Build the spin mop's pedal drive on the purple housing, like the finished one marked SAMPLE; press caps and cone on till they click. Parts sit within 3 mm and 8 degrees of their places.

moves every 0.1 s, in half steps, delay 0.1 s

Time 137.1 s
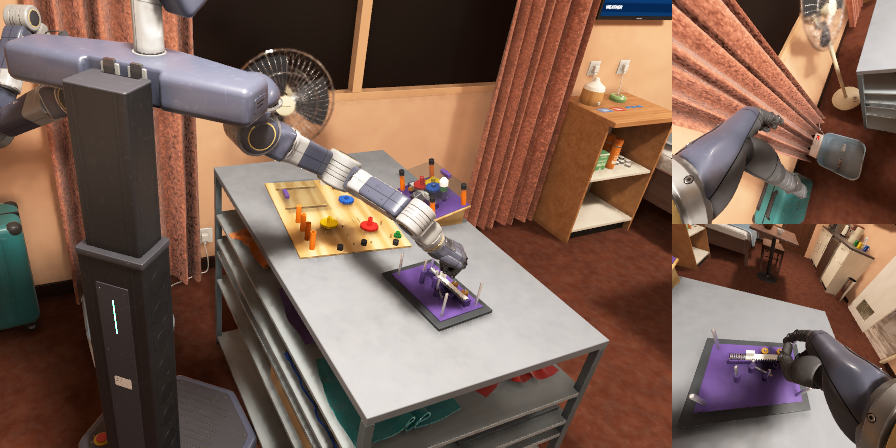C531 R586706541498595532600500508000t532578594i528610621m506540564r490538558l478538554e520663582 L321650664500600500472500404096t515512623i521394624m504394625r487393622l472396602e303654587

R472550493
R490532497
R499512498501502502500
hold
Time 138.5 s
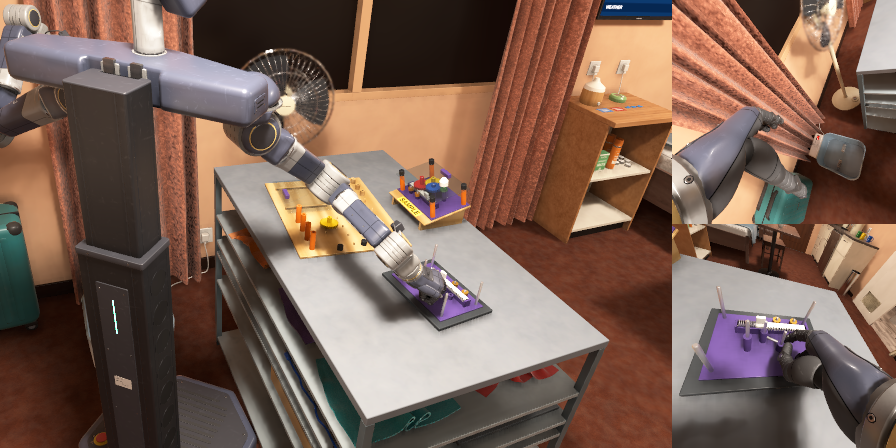C531 R581724541497594534600500508000t532578594i528610621m506540564r490538558l478538554e515669581 L321650664500600500472500404096t515512623i521394624m504394625r487393622l472396602e303654587

hold
hold
hold
R500500500
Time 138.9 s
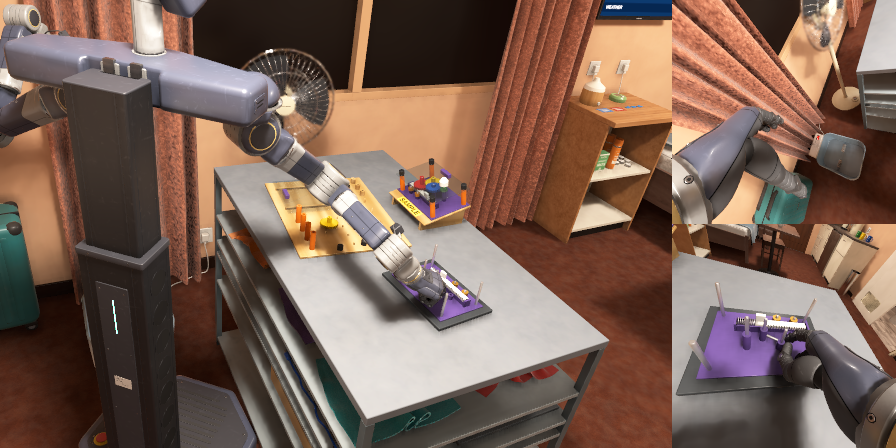C531 R581724540497594534600500508000t532578594i529610621m506540564r490538558l478538554e515669581 L321650664500600500472500404096t515512623i521394624m504394625r487393622l472396602e303654587

R500502503
hold
R499500498
hold
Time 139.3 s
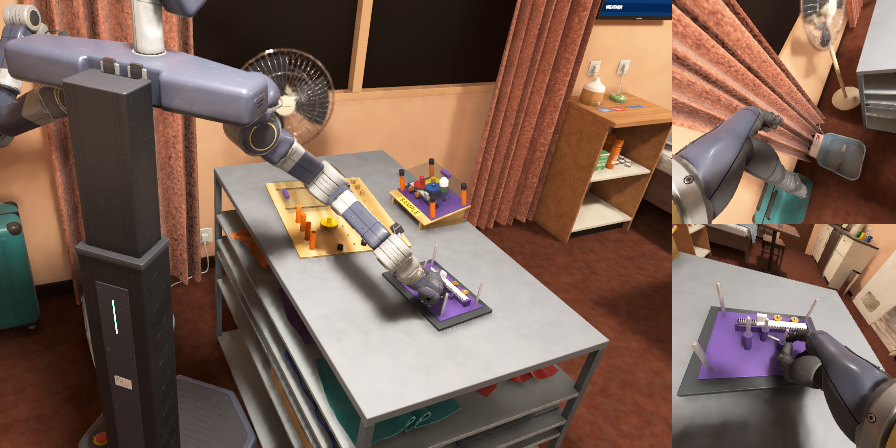C531 R581724541497594534600500508000t532578594i529610621m506540564r490538558l478538554e515669581 L321650664500600500472500404096t515512623i521394624m504394625r487393622l472396602e303654587

hold
hold
R500502500i500499501
hold
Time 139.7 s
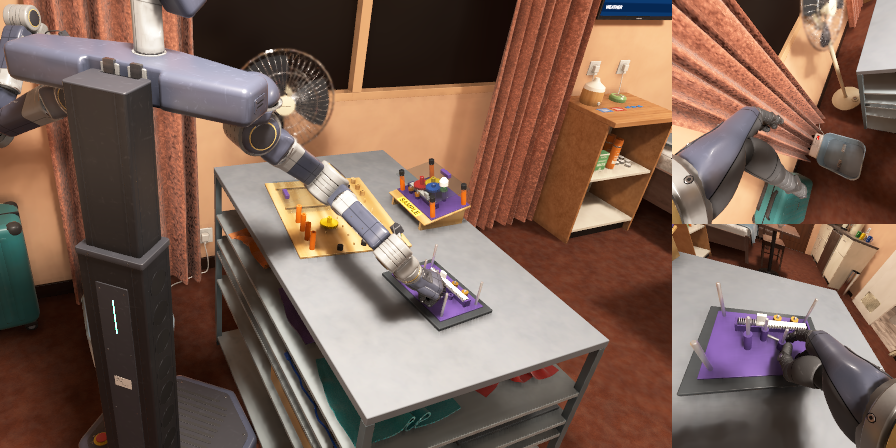C531 R581724541497594534600500508000t532578594i529610621m506540564r490538558l478538554e515669581 L321650664500600500472500404096t515512623i521394624m504394625r487393622l472396602e303654587

hold
hold
hold
R500502493
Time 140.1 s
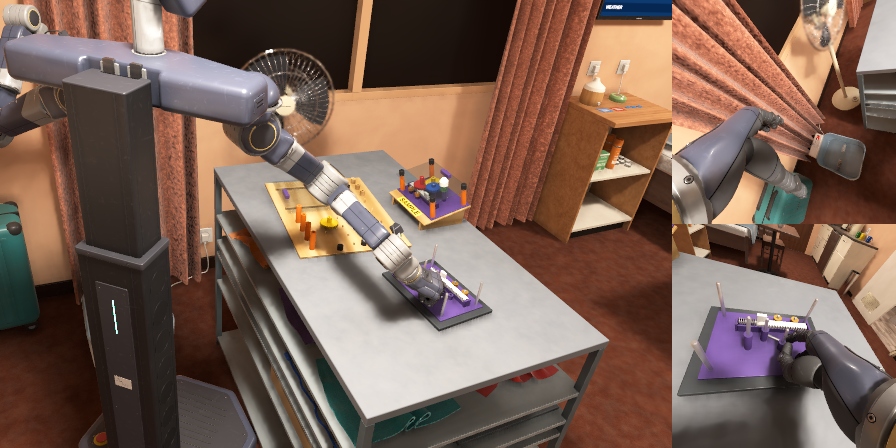C531 R581724541497594534600500508000t532578594i529610622m506540564r490538558l478538554e515669581 L321650664500600500472500404096t515512623i521394624m504394625r487393622l472396602e303654587

R501502487
R501500487i500499500
R501500487
R501500487
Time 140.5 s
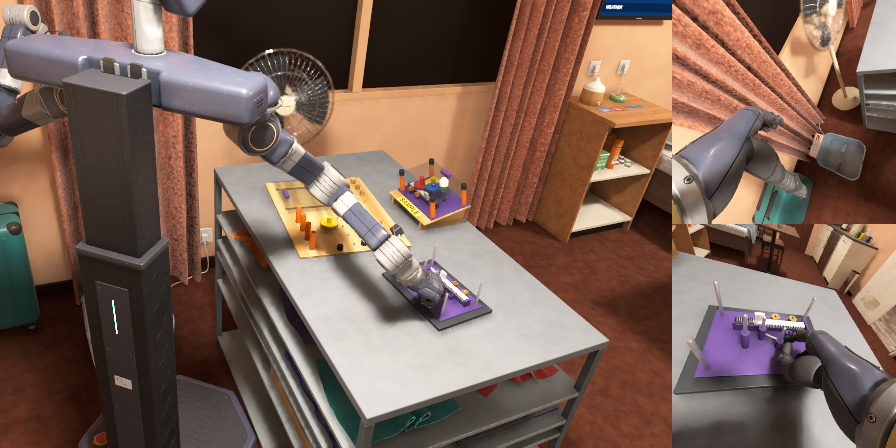C531 R581724539497594534600500508000t532578594i529610621m506540564r490538558l478538554e516670579 L321650664500600500472500404096t515512623i521394624m504394625r487393622l472396602e303654587

R501500487
hold
hold
Ri500501500
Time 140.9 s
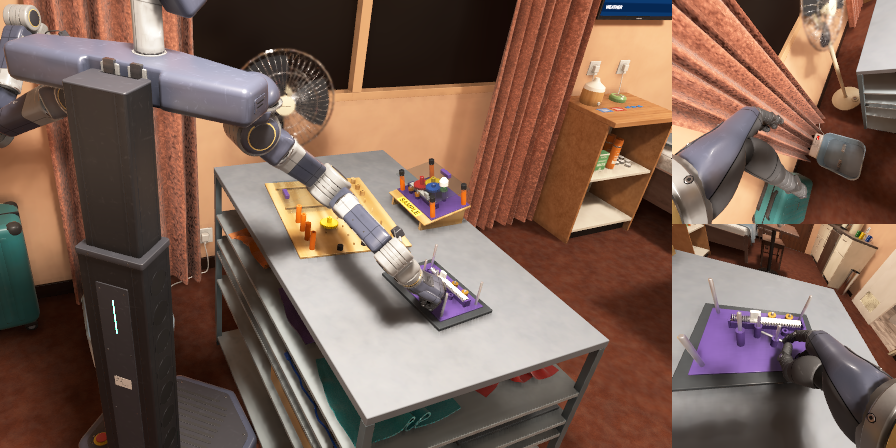C531 R581725538497594534600500508000t532578594i529610621m506540564r490538558l478538554e517670578 L321650664500600500472500404096t515512623i521394624m504394625r487393622l472396602e303654587

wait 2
R501494502
R500490507
R499492513
R499496516
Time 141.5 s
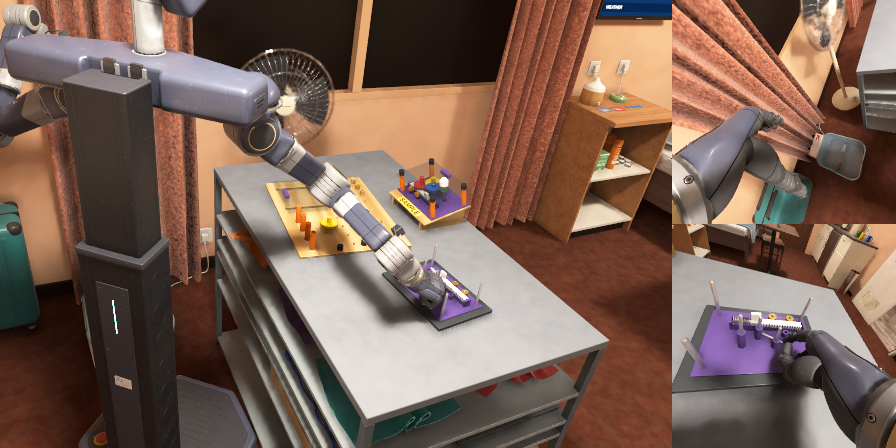C531 R581723539497594534600500508000t532578594i529610621m506540564r490538558l478538554e516669580 L321650664500600500472500404096t515512623i521394624m504394625r487393622l472396602e303654587

hold
hold
hold
hold
hold
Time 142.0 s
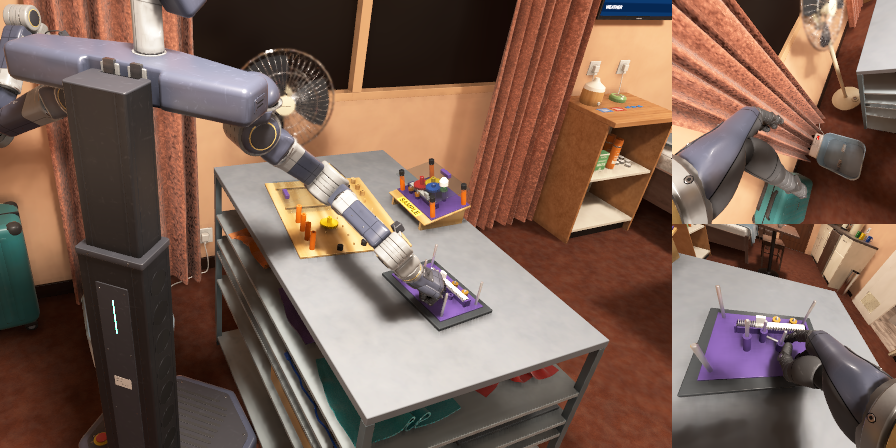C531 R581723541497594534600500508000t532578594i529610621m506540564r490538558l478538554e515669581 L321650664500600500472500404096t515512623i521394624m504394625r487393622l472396602e303654587

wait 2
R500504497501496494500
R501506494503492488500
R501508492505488484500e505506484
R500512490504486482500
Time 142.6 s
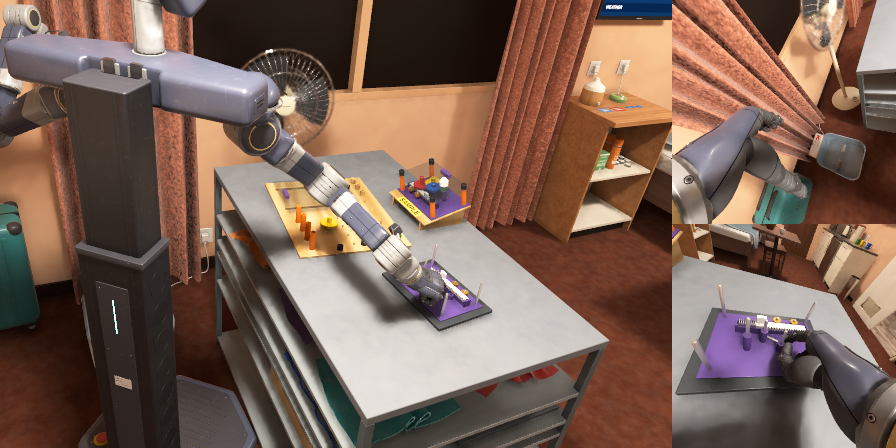C531 R581724540501594535599494512000t532578594i529610621m506540564r490538558l478538554e515671579 L321650664500600500472500404096t515512623i521394624m504394625r487393622l472396602e303654587

R501512492506486481500
R503512490506486481500
R503512490506486481500
R504512492506486481500
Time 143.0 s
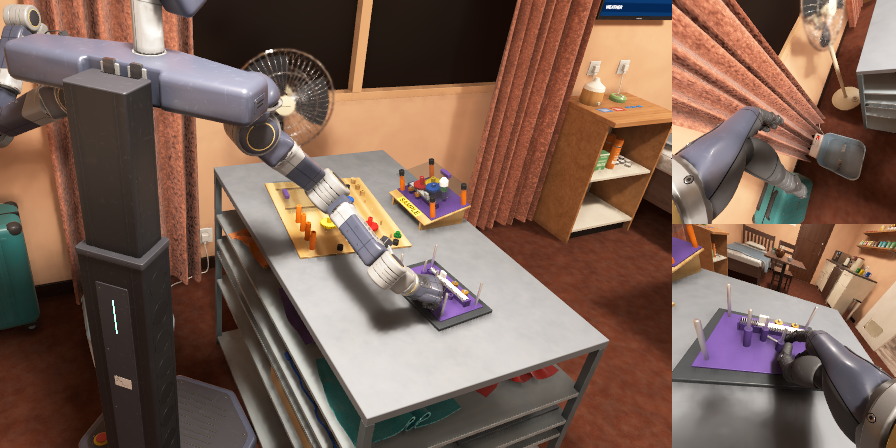C531 R582727539510591539595480522000t532578594i529610621m506540564r490538558l478538554e516673573 L321650664500600500472500404096t515512623i521394624m504394625r487393622l472396602e303654587

R504510492504490482500
R502508493505492486500
R500506497502494493500
R500506497
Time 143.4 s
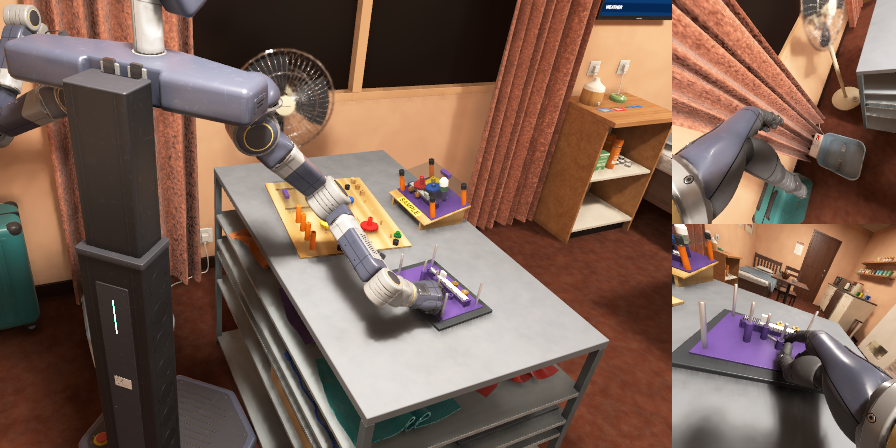C531 R583729538517588544591468528000t532578594i529610621m506540564r490538558l478538554e517675569 L321650664500600500472500404096t515512623i521394624m504394625r487393622l472396602e303654587

R500506500
R499506498
hold
hold
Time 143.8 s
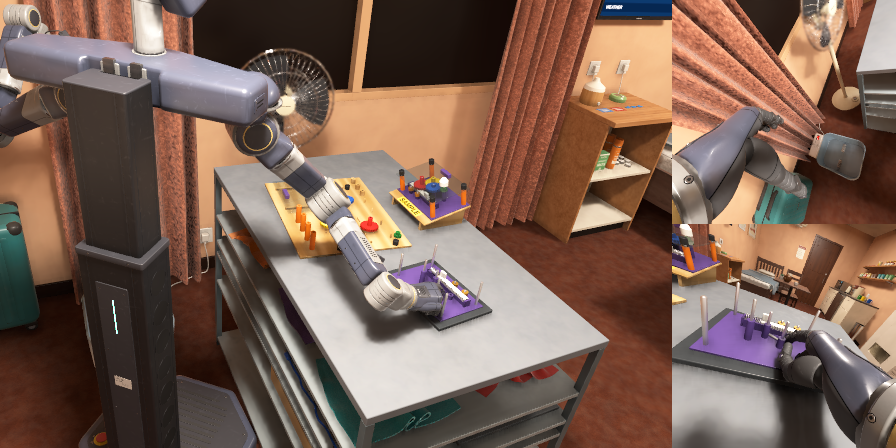C531 R583730538517588543590468529000t532578594i529611621m506540564r490538558l478538554e517675568 L321650664500600500472500404096t515512623i521394624m504394625r487393622l472396602e303654587

Ri499499500
hold
Ri499498500
hold
Ri499498501
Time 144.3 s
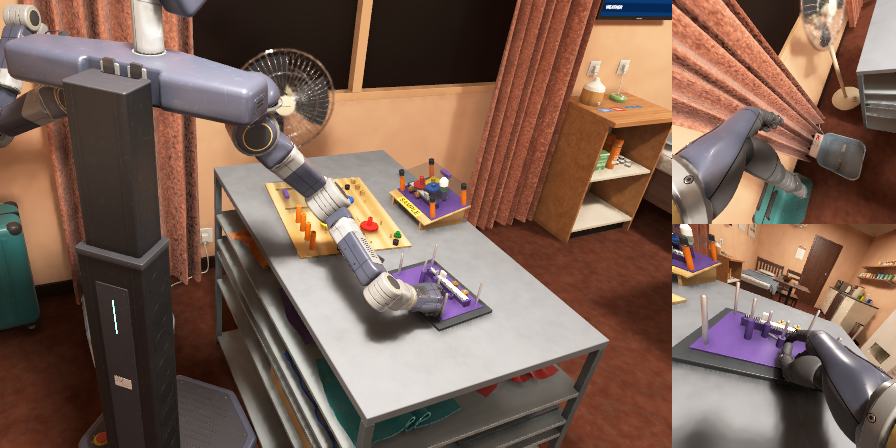C531 R583730538517588543590468529000t532578594i529611621m506540564r490538558l478538554e517675568 L321650664500600500472500404096t515512623i521394624m504394625r487393622l472396602e303654587

Ri499497501
hold
R500502497
Ri499497501
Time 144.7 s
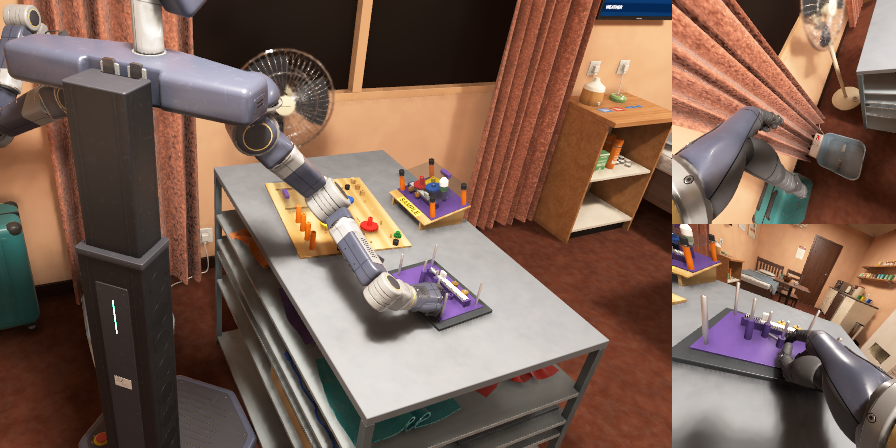C531 R583730538517588543590468529000t532578594i529610621m506540564r490538558l478538554e517675568 L321650664500600500472500404096t515512623i521394624m504394625r487393622l472396602e303654587

hold
R500502497i499497502
hold
hold
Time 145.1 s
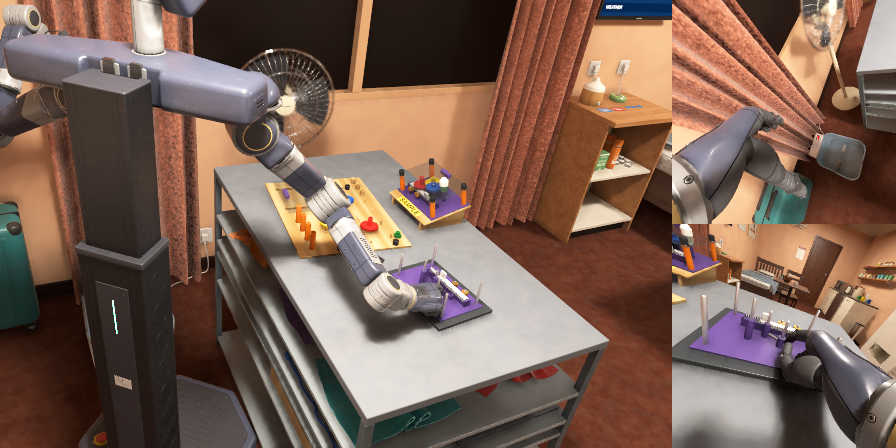C531 R583730538518588544590468529000t532578594i529610621m506540564r490538558l478538554e517675568 L321650664500600500472500404096t515512623i521394624m504394625r487393622l472396602e303654587

R500502497i498497501
R501504494
R500504493
R500502490
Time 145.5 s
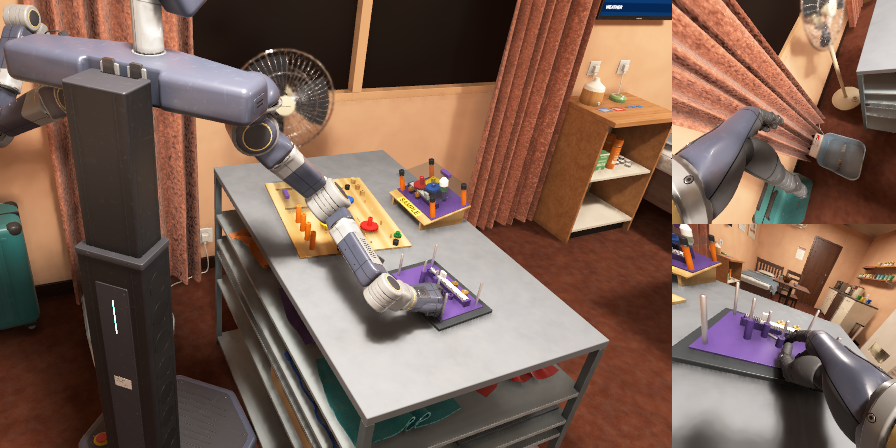C531 R583730537518588544590468529000t532578594i529611621m506540564r490538558l478538554e517675567 L321650664500600500472500404096t515512623i521394624m504394625r487393622l472396602e303654587

R501502492
R501502492i498496502
R501502492
hold
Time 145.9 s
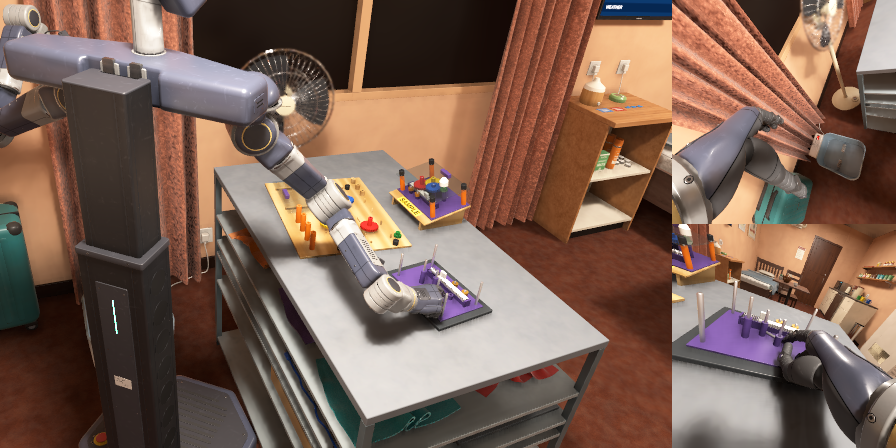C531 R583730536518588544590468529000t532578594i529610621m506540564r490538558l478538554e517675566 L321650664500600500472500404096t515512623i521394624m504394625r487393622l472396602e303654587

Ri498497501
Ri497496501
Ri497497501
Ri497496501
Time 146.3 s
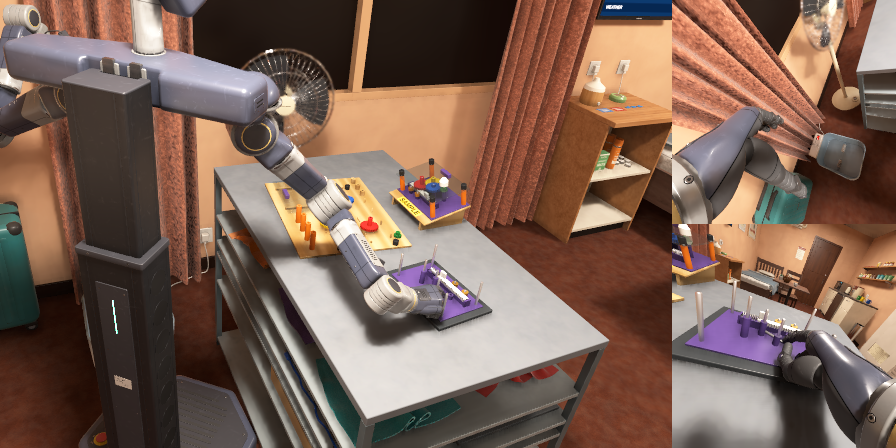C531 R584730536518588544590468529000t532578594i529610621m506540564r490538558l478538554e518675566 L321650664500600500472500404096t515512623i521394624m504394625r487393622l472396602e303654587

hold
hold
Ri498497501
hold
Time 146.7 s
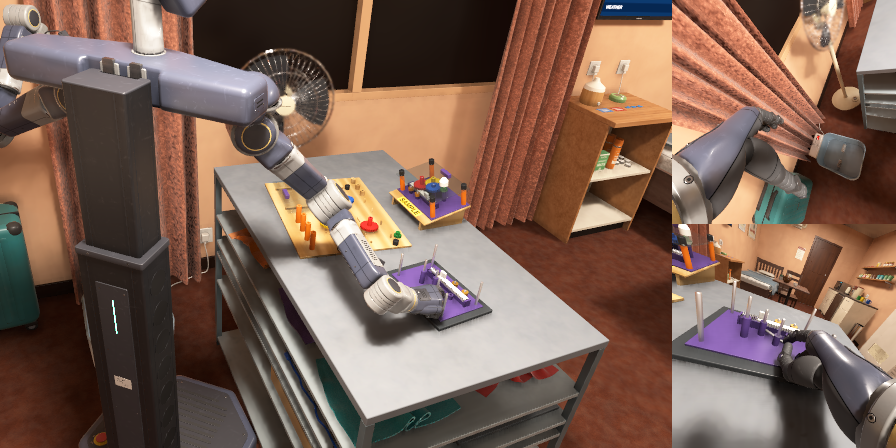C531 R584730536518588544590467529000t532578594i528609621m506540564r490538558l478538554e518675566 L321650664500600500472500404096t515512623i521394624m504394625r487393622l472396602e303654587

hold
hold
R500502500i499497501
R500500500
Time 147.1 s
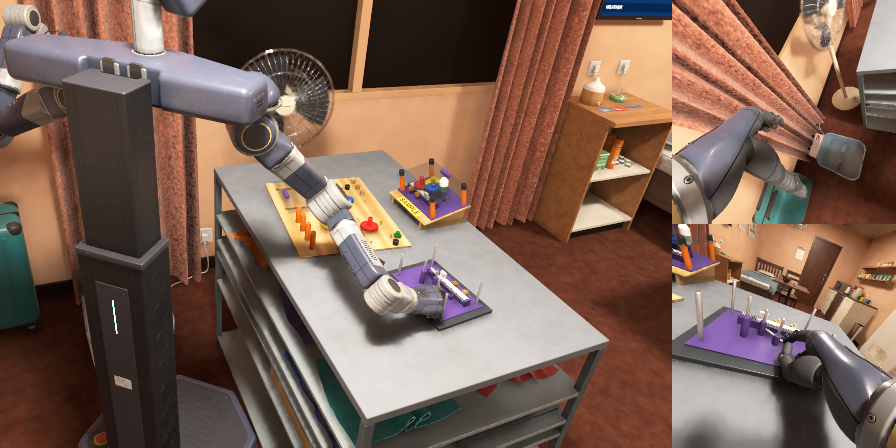C531 R583730536518588544590468529000t532578594i528609621m506540564r490538558l478538554e517675566 L321650664500600500472500404096t515512623i521394624m504394625r487393622l472396602e303654587

R500498500
R500498500i499498501
R500496503
R499496506
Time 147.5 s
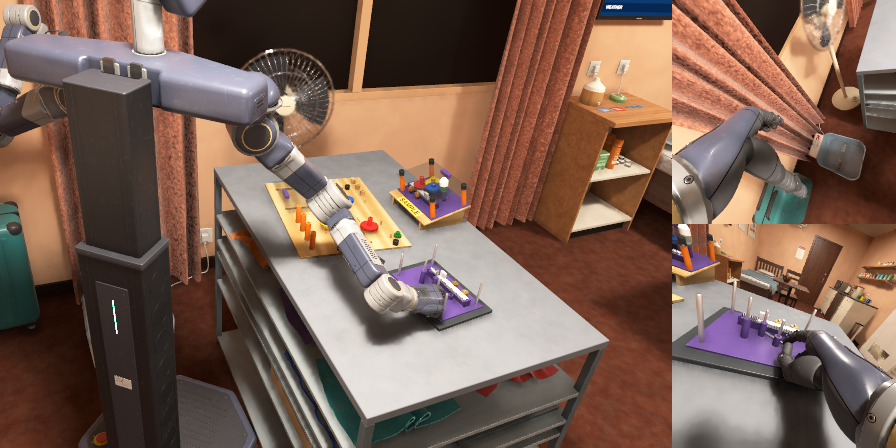C531 R583729536517588543590468529000t532578594i528608622m506540564r490538558l478538554e517675567 L321650664500600500472500404096t515512623i521394624m504394625r487393622l472396602e303654587

R500498507
Ri500501500
R500500500
R499500498i501501500
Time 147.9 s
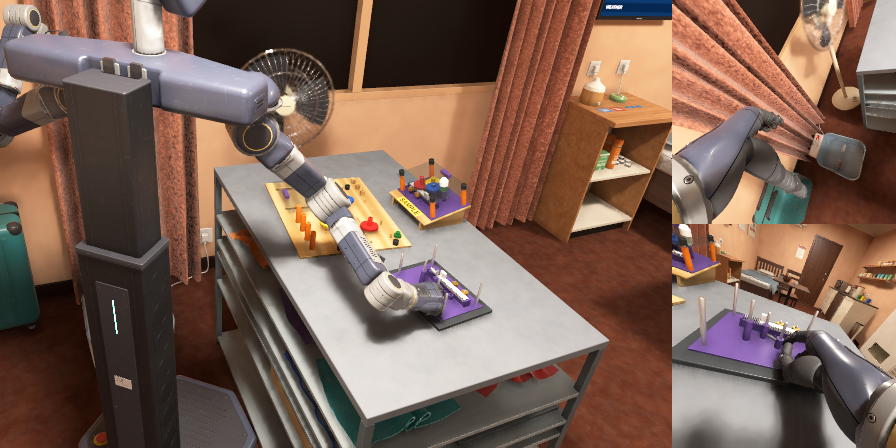C531 R583729537517588543590468529000t532578594i528609622m506540564r490538558l478538554e517675568 L321650664500600500472500404096t515512623i521394624m504394625r487393622l472396602e303654587

Ri501501499
hold
hold
hold
R501500502
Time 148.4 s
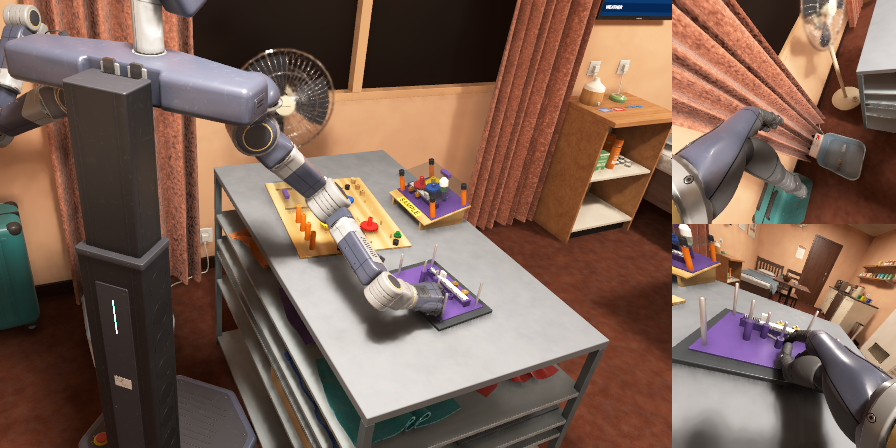C531 R583729537517588543590468529000t532578594i529610621m506540564r490538558l478538554e517675568 L321650664500600500472500404096t515512623i521394624m504394625r487393622l472396602e303654587

R502500503e504494505
R502502503
R503504500
R499506498
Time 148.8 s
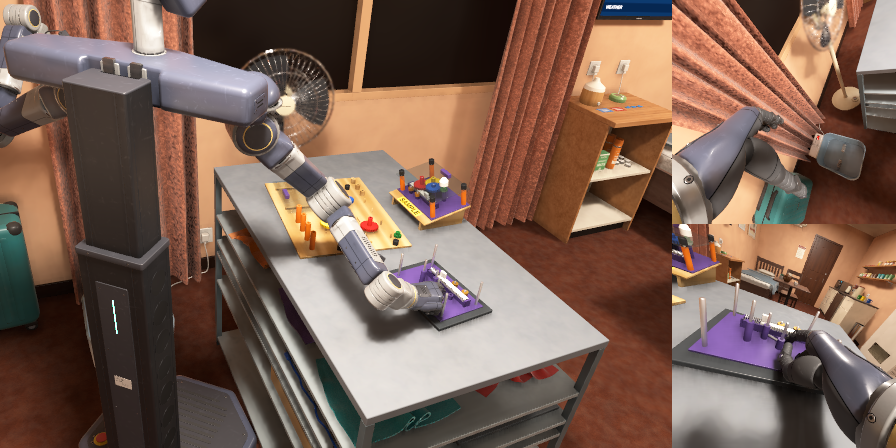C531 R584729538517588543590468529000t532578594i529610621m506540564r490538558l478538554e517675568 L321650664500600500472500404096t515512623i521394624m504394625r487393622l472396602e303654587

hold
Ri500499501
R500502497
hold
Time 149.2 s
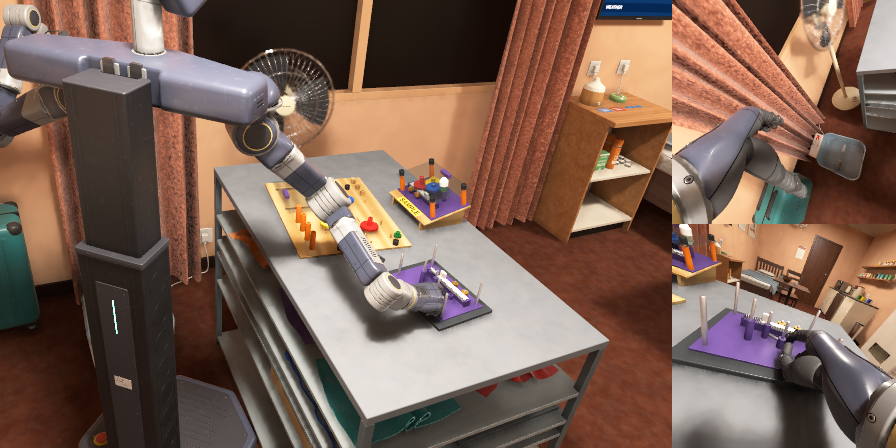C531 R584730538517588543590468529000t532578594i529612621m506540564r490538558l478538554e517675568 L321650664500600500472500404096t515512623i521394624m504394625r487393622l472396602e303654587

Ri499497501
hold
hold
Ri499497501
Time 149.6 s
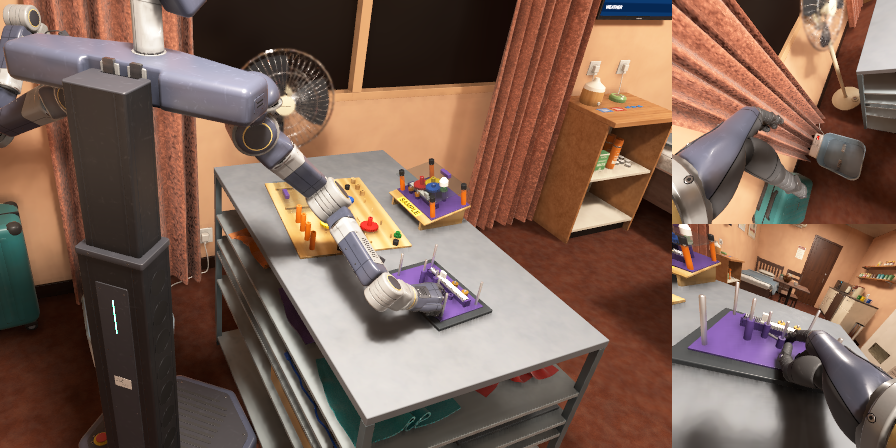C531 R584730538518588544590468529000t532578594i529611621m506540564r490538558l478538554e517675568 L321650664500600500472500404096t515512623i521394624m504394625r487393622l472396602e303654587

Ri499496501
hold
R499502496i499496502
R500502493
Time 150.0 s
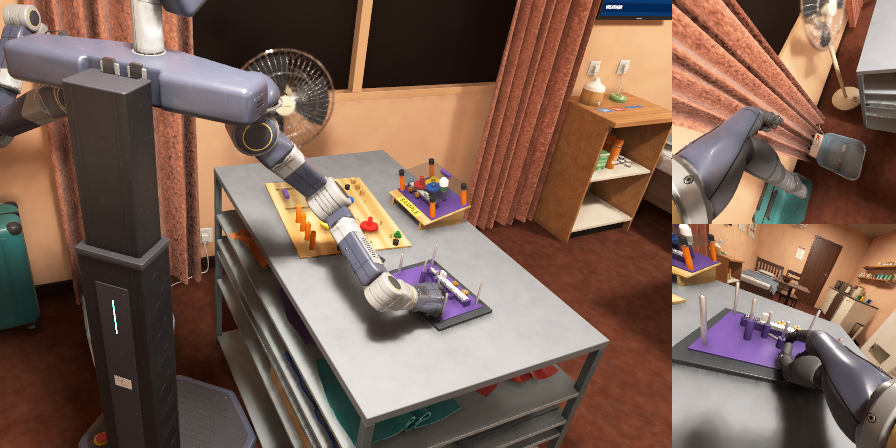C531 R584730538518588544590468529000t532578594i529610621m506540564r490538558l478538554e517675568 L321650664500600500472500404096t515512623i521394624m504394625r487393622l472396602e303654587

R500502490
R502502489
R502502489
R501502487i498497501
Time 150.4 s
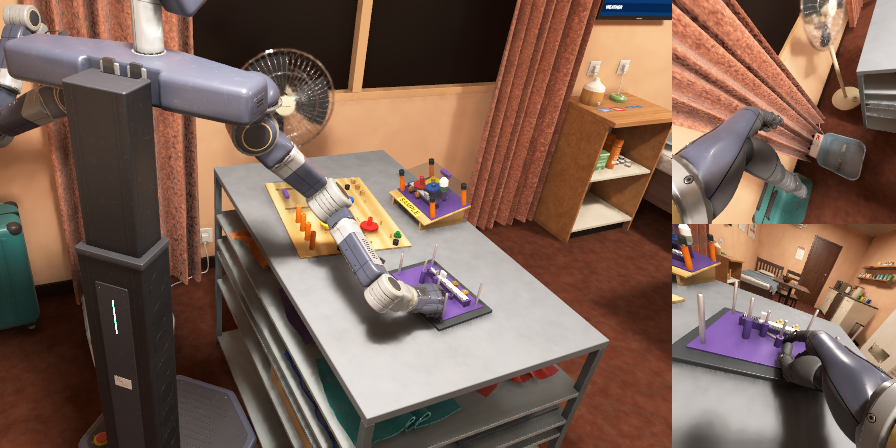C531 R584730537518588544590468529000t532578594i530610622m506540564r490538558l478538554e518675567 L321650664500600500472500404096t515512623i521394624m504394625r487393622l472396602e303654587

R501502487
R503502490
R501502494
Ri498498500
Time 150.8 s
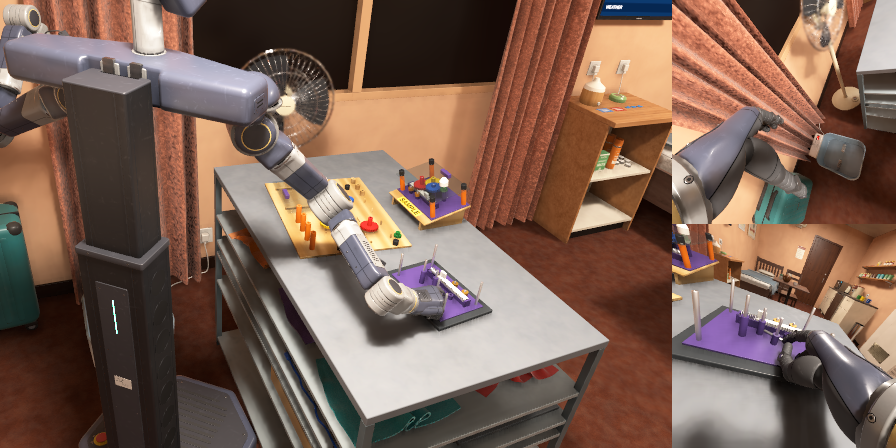C531 R584730535517588544590468529000t532578594i529609622m506540564r490538558l478538554e518675565 L321650664500600500472500404096t515512623i521394624m504394625r487393622l472396602e303654587

hold
hold
hold
Ri498497501
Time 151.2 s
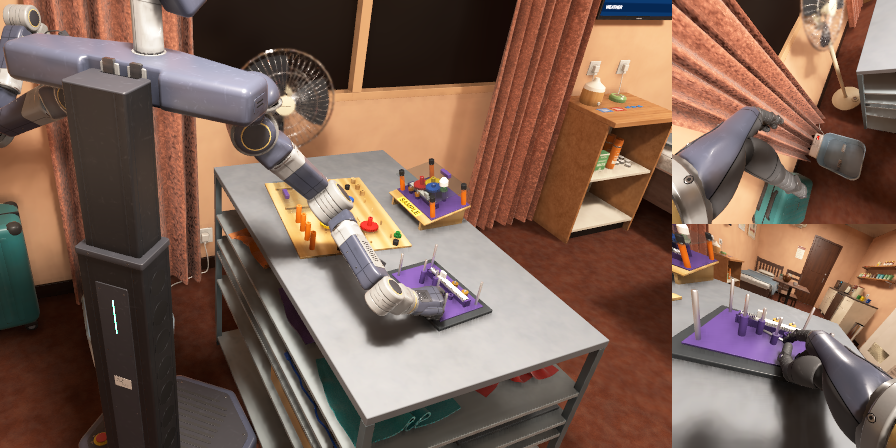C531 R584730535518588543590468529000t532578594i528610621m506540564r490538558l478538554e518675565 L321650664500600500472500404096t515512623i521394624m504394625r487393622l472396602e303654587

hold
hold
Ri499497502
Ri500497502
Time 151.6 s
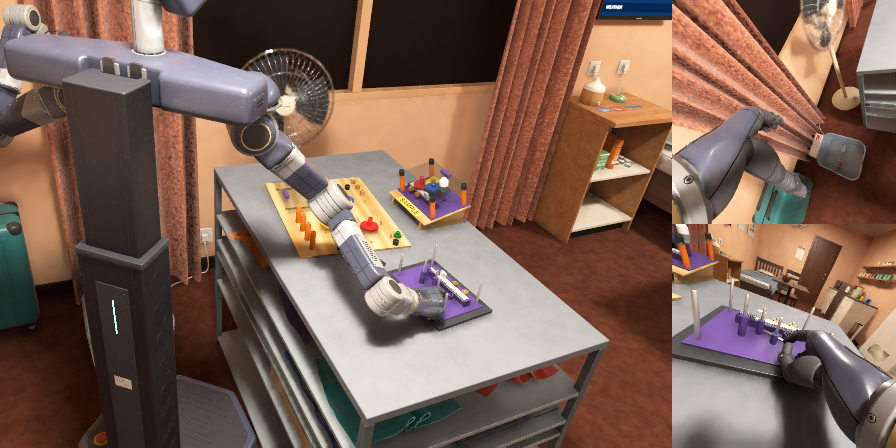C531 R584730534518588544590468529000t532578594i527609621m506540564r490538558l478538554e518675565 L321650664500600500472500404096t515512623i521394624m504394625r487393622l472396602e303654587

Ri500498501
Ri500498501
R500500500i501498501
R500496500
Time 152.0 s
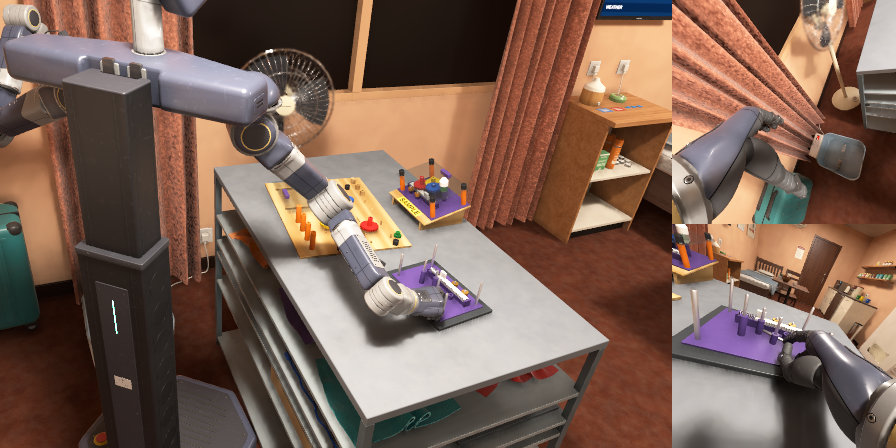C531 R584730534518588544590468529000t532578594i528609622m506540564r490538558l478538554e518675565 L321650664500600500472500404096t515512623i521394624m504394625r487393622l472396602e303654587

R502494499500500500500i501499500
R503494500
R504496505i500502499
R504498509i500502499
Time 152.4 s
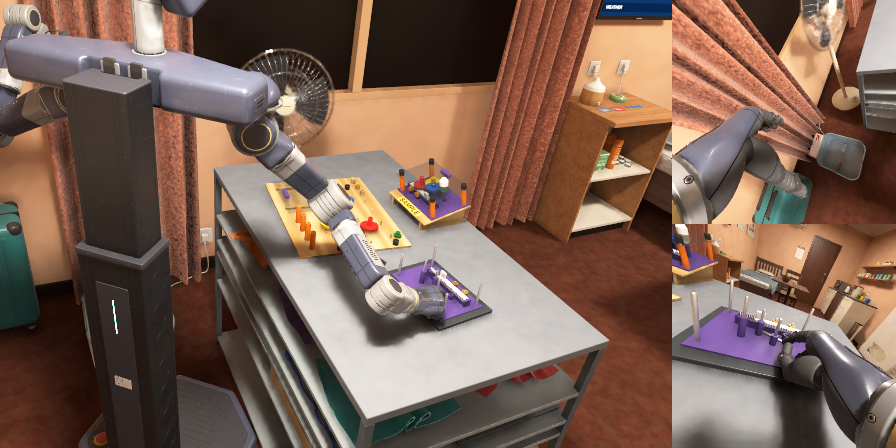C531 R584729535518588543590468529000t532578594i529608622m506540564r490538558l478538554e518675566 L321650664500600500472500404096t515512623i521394624m504394625r487393622l472396602e303654587

R504500512
R504500509
hold
R501498502
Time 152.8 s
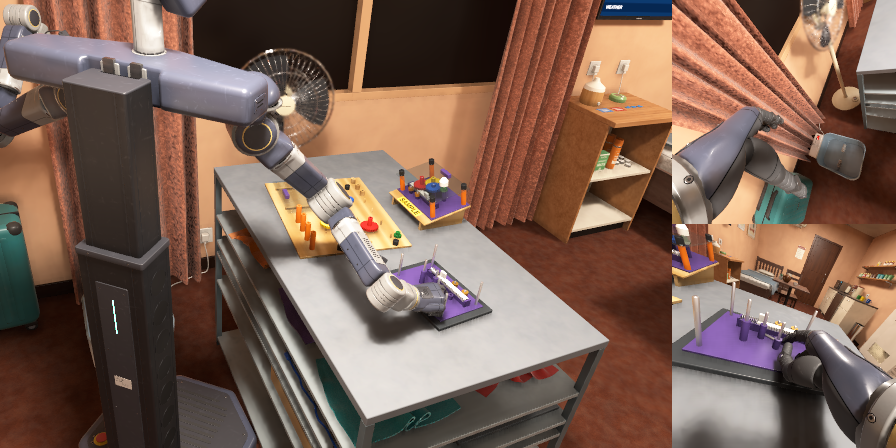C531 R585729537518588543590468528000t532578594i529610621m506540564r490537558l478538554e518675567 L321650664500600500472500404096t515512623i521394624m504394625r487393622l472396602e303654587

Rr500500501
hold
R502500499
hold
Rr500501500
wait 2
R498498501494504499500
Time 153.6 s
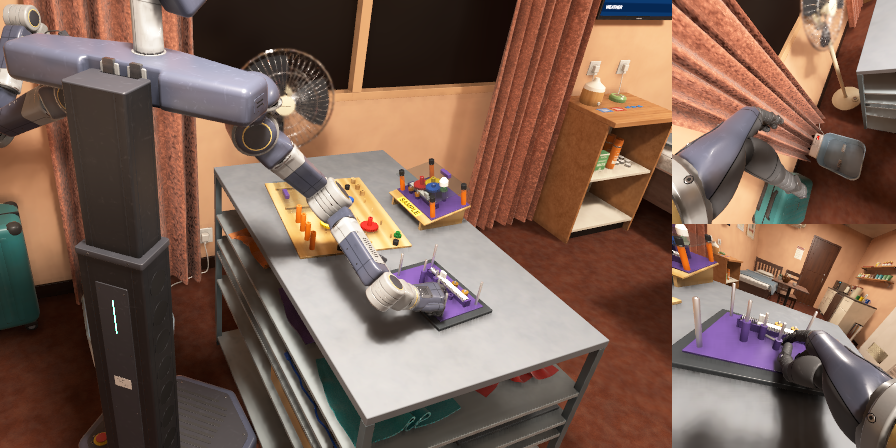C531 R585729537518588543590467528000t532578594i529610621m506540564r490538558l478538554e517675568 L321650664500600500472500404096t515512623i521394624m504394625r487393622l472396602e303654587

R498496504488512497500
R495496506485516496500e477498547
R493498508484516495500
R494498505484516495500
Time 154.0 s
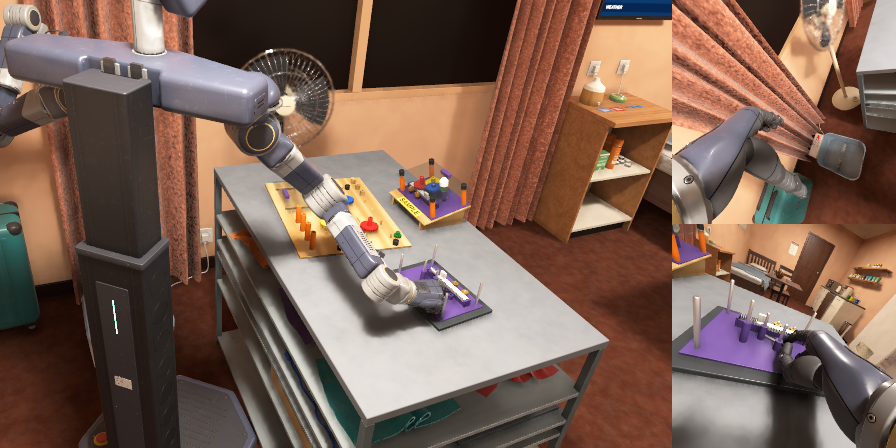C531 R585729538524591534592467523000t532578594i529610621m506540564r490538559l478538554e512674577 L321650664500600500472500404096t515512623i521394624m504394625r487393622l472396602e303654587

R495498504488514497500
R498502501493508498500r500499500
R501506502
R500508500
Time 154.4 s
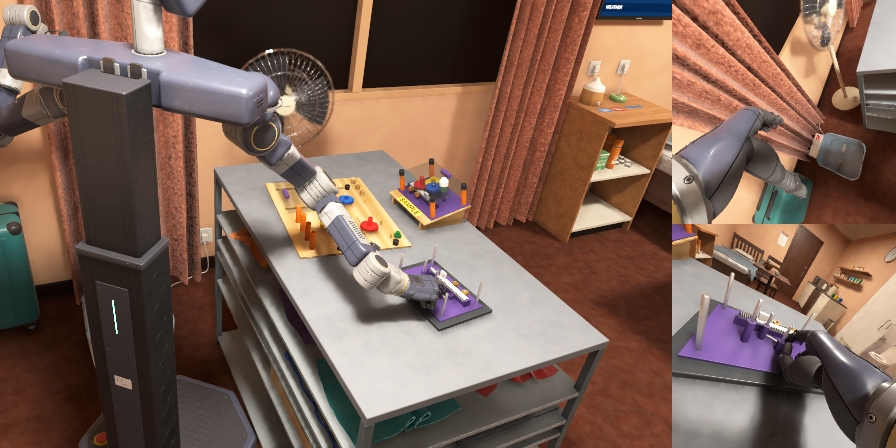C531 R584729539529593524592466518000t532578594i529610621m506540564r490538559l478538554e509674582 L321650664500600500472500404096t515512623i521394624m504394625r487393622l472396602e303654587

R500506497
R500504497
hold
hold
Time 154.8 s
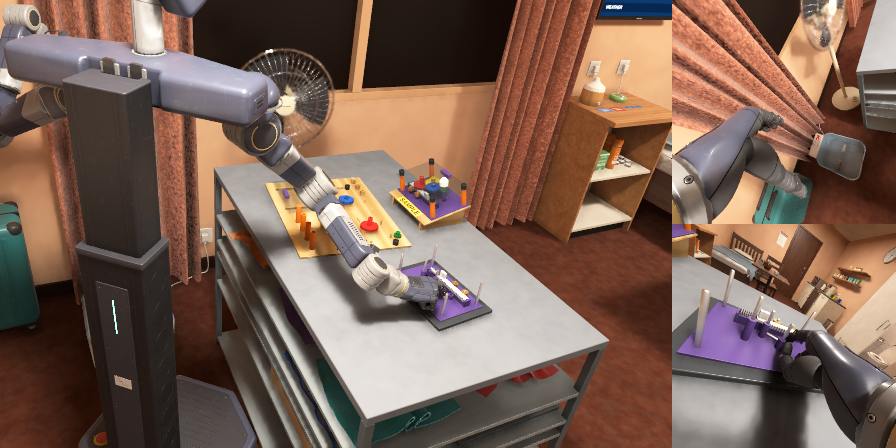C531 R584730539529592524592466518000t532578594i529611621m506540564r490537559l478538554e508675581 L321650664500600500472500404096t515512623i521394624m504394625r487393622l472396602e303654587

hold
Ri499498501
Ri499497501
R501502494
R501502492
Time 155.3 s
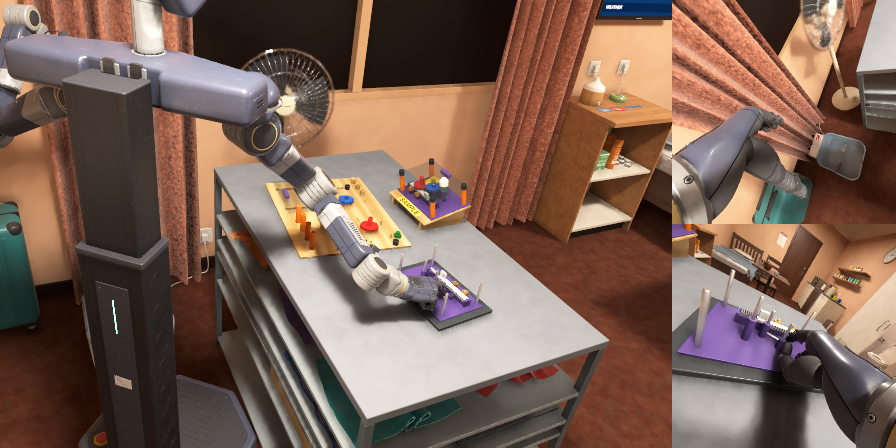C531 R584730539529592525592466518000t532578594i529611621m506540564r490537559l478538554e509675581 L321650664500600500472500404096t515512623i521394624m504394625r487393622l472396602e303654587

R500502490
R500502493i499497502
hold
Ri499496502
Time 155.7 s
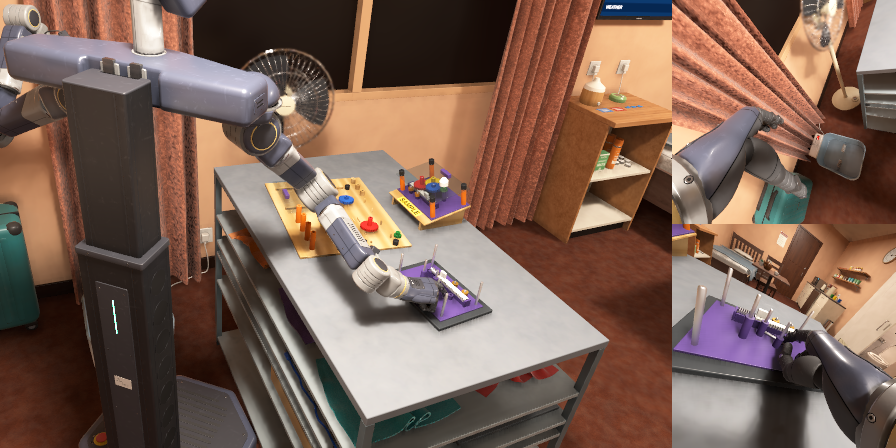C531 R584730538529592525592466518000t532578594i529611621m506540564r490537559l478538554e509675580 L321650664500600500472500404096t515512623i521394624m504394625r487393622l472396602e303654587

hold
hold
hold
R501504494i498496501
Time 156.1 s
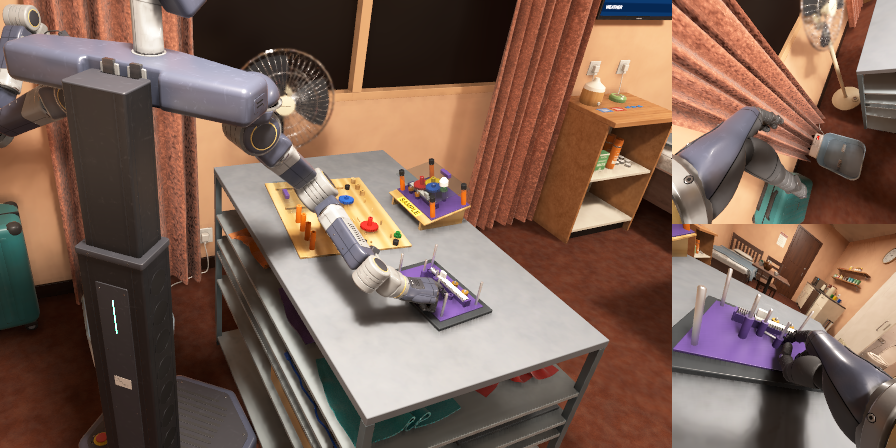C531 R584729538529592525592466518000t532578594i529611621m506540564r490537559l478538554e509675580 L321650664500600500472500404096t515512623i521394624m504394625r487393622l472396602e303654587

R501504492
R501502492i498497501
R501502492i498496501
hold
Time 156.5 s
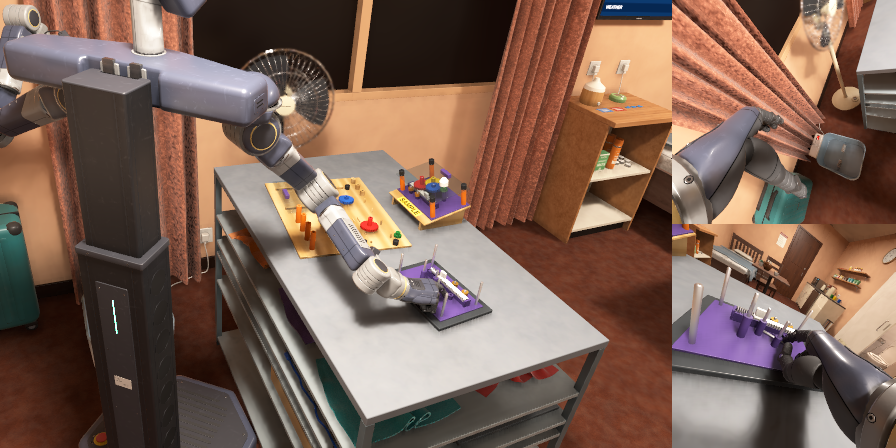C531 R584729537529592525592466518000t532578594i529611621m506540564r490537559l478538554e510675579 L321650664500600500472500404096t515512623i521394624m504394625r487393622l472396602e303654587

Ri499496501
hold
hold
R501504494i499496502
